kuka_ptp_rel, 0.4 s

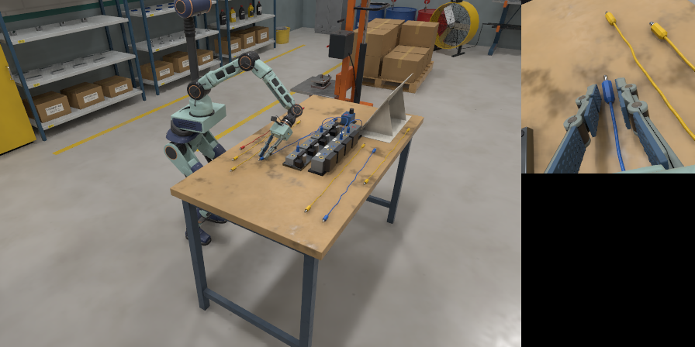R joints -3 55 -6 82 -48 75 -43, 524 -224 23, -30 -77 -57, -93 36 0, 24. Torso joints 280. Base. Camera 1185 -1739 944, -35 77 -53, 92 40 -2

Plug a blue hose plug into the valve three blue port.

PTP_REL {A1 0.02, A2 0.11, A3 -0.04, A4 -0.01, A5 -0.01, A6 -0.04, A7 0.09}
GRIP(0.8)
